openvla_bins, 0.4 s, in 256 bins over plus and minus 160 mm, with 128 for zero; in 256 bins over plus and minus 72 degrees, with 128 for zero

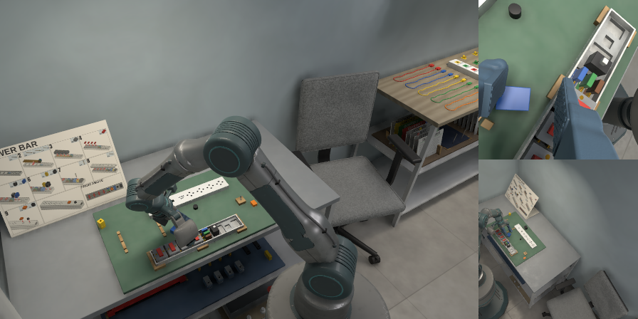R -175 208 1270, 42 44 79, 75 33 -58, 51. Base. Camera 1862, 1 -77 -64

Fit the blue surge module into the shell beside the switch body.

113 142 141 137 126 119 143 128 128 128
